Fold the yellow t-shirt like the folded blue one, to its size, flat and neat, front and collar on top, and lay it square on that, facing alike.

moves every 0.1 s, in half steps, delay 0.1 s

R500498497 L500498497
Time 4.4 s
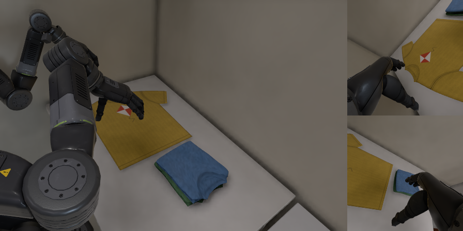C539 R467607382500600500594500534096t515488623i521606624m504606625r487607622l472604602e465575299 L412619467500600500406500466096t515512623i521394624m504394625r487393622l472396602e355634433

B502496506
B505487520
B511476538
B516467552
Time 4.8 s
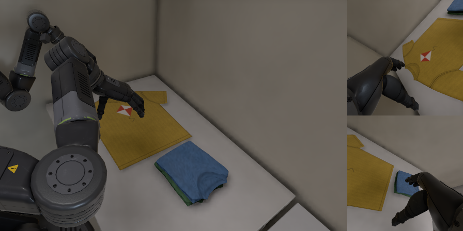C539 R468607385500600500592500540096t515488623i521606624m504606625r487607622l472604602e472575300 L408620466500600500408500461096t515512623i521394624m504394625r487393622l472396602e355634429

B518462560
B518462560
L499500504 B516466554
B511475539
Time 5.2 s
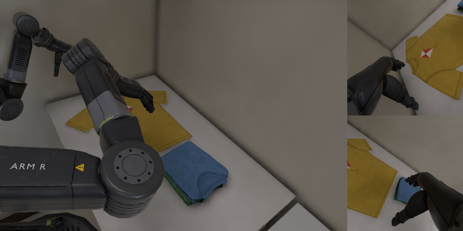C539 R475607389500600500584500555096t515488623i521606624m504606625r487607622l472604602e492575308 L402619459499600500416500446096t515512623i521394624m504394625r487393622l472396602e354634414

B506488520
hold
hold
hold
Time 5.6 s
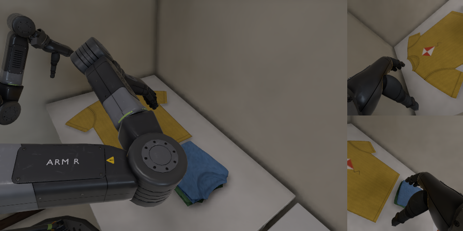C539 R475607392500600500582500558096t515488623i521606624m504606625r487607622l472604602e495575311 L400620459500600500418500443096t515512623i521394624m504394625r487393622l472396602e354634412

hold
hold
hold
hold
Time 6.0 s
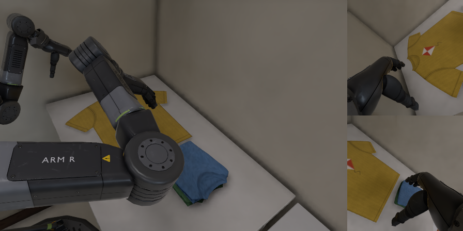C539 R476607391500600500582500557096t515488623i521606624m504606625r487607622l472604602e495575310 L400619458499600500418500443096t515512623i521394624m504394625r487393622l472396602e354634412

R497498500
hold
hold
hold
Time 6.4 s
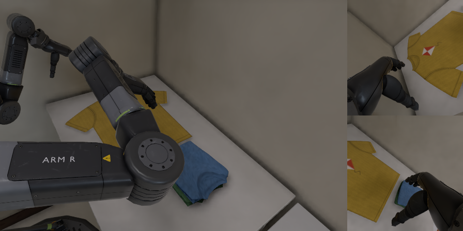C539 R475607391500600500582500557096t515488623i521606624m504606625r487607622l472604602e495575310 L400620459500600500418500443096t515512623i521394624m504394625r487393622l472396602e354634412

R499500499501500501500
R494502500501500507500
R487506501503500511500e500502497
R482510501503502517500e501500496
R475514503504502521500e501504493
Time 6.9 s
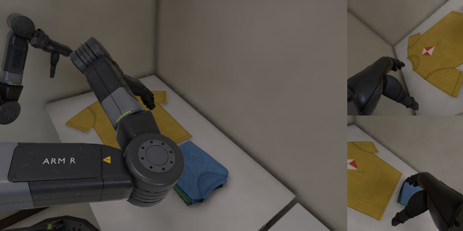C539 R473609392492600501582506557096t515488623i521606624m504606625r487607622l472604602e495575310 L400620459500600500418500443096t515512623i521394624m504394625r487393622l472396602e354634412

R467516504505502528500e500502494
R460516505505504534500e501506490
R455514505505506542500e500506492
R448512507505508548500e500508489
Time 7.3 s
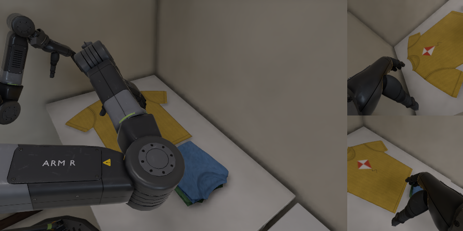C539 R464612394469595505580523555096t515488623i521606624m504606625r487607622l472604602e495576308 L400619459500600500418500443096t515512623i521394624m504394625r487393622l472396602e354634412

R442506510508512554500e500508489
R438498511507516558500e502510487
R435490511505520565500e500510486
R435478514505522571500e500510483
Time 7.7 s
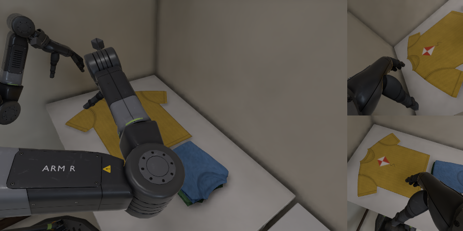C539 R449612397434574515570553549096t515488623i521606624m504606625r487607622l472604602e495578306 L400619459500600500418500443096t515512623i521394624m504394625r487393622l472396602e354634412

R439464518504528578500e500510483
R443452522501532583500e500512483
R456438527499536588500e500512483
R473428532495542592500e499514482
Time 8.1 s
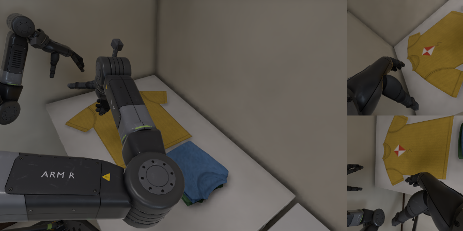C539 R436601402409526533538585537096t515488623i521606624m504606625r487607622l472604602e495580303 L400619459500600500418500443096t515512623i521394624m504394625r487393622l472396602e354634412

R494422537492546598500e499514482
R517418540489548600500e499512479
R542420543485552605500e499514479
R569426544482554607500e497516480
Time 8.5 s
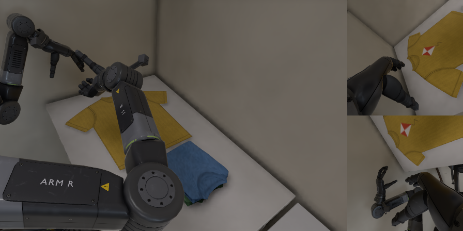C539 R440582412429469564481595526096t515488623i521606624m504606625r487607622l472604602e495583299 L400619459500600500418500443096t515512623i521394624m504394625r487393622l472396602e354634412

R596440543479556610500e497516480
R619456540478558614500e496516479
R636480535478560617500e494516483
R643504528477562619500
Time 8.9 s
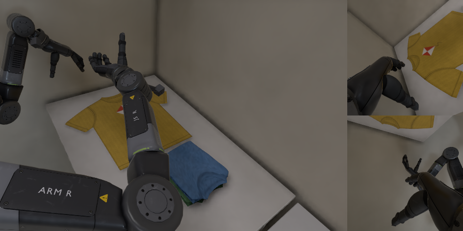C539 R466572422499450587426559533096t515488623i521606624m504606625r487607622l472604602e495585295 L400619459500600500418500443096t515512623i521394624m504394625r487393622l472396602e354634412

R637530519477560613500
R619548509480558602500
R595560502481556592500e491520508
R568566498481554580500e491520517
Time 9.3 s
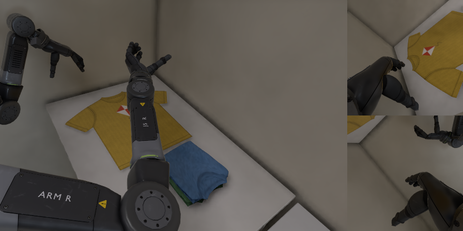C539 R494582425561488578422505562096t515488623i521606624m504606625r487607622l472604602e494588295 L400619459500600500418500443096t515512623i521394624m504394625r487393622l472396602e354634412

R541566493481550569500e490518524
R521562490483546559500e490516530
R503556489484544555500e487518535
R493550487484544549500e486520540
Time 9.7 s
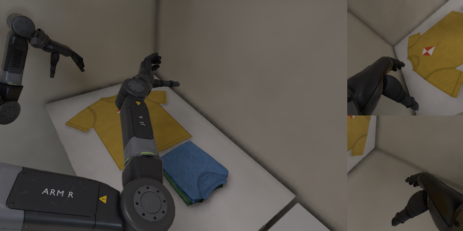C539 R500598422580529553450485585096t515488623i521606624m504606625r487607622l472604602e491592301 L400620459500600500418500443096t515512623i521394624m504394625r487393622l472396602e354634412

R487542484487542547500e483522542
R486538483490544547500e477526542
R486530483495546549500
R487520484502550551500
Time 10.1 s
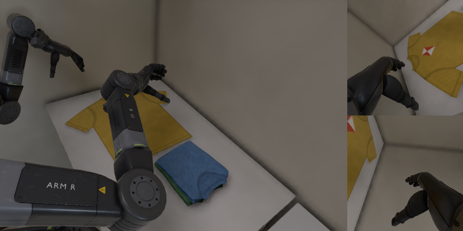C539 R498607418576560524485479597096t515488623i521606624m504606625r487607622l472604602e487597310 L400619459500600500418500443096t515512623i521394624m504394625r487393622l472396602e354634412

R493518484508554557500e457544548
R499514484512556558500e450548546
R504518484514554554500e449546539
R507520482514550548500e453540532
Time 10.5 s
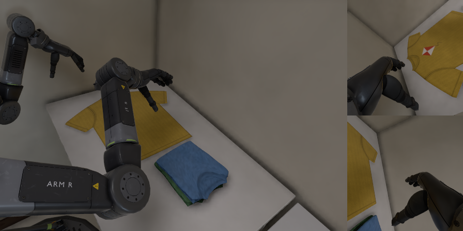C539 R496612415551586505532475591096t515488623i521606624m504606625r487607622l472604602e477606319 L400620459500600500418500443096t515512623i521394624m504394625r487393622l472396602e354634412

R507524482511546545500e456534527
R504526482510542541500e459530524
R504526482508538537500e460526520
R502528482505532531500e465522515
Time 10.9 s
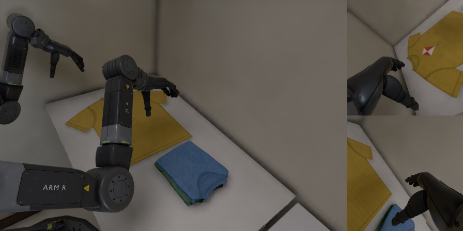C539 R496618411523597500565485575096t515488623i521606624m504606625r487607622l472604602e469613323 L400620459500600500418500443096t515512623i521394624m504394625r487393622l472396602e354634412

R499526482503528528500e470518513
R496524484501524524500e474514511
R496518487503520520500e479512510
R497514489503514514500e484508507
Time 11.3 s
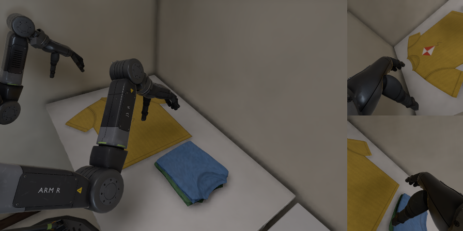C539 R495624408505600500579496561096t515488623i521606624m504606625r487607622l472604602e463616326 L400619459500600500418500443096t515512623i521394624m504394625r487393622l472396602e354634412

R497508491501510510500
R499504496
R500500497499502501500
hold
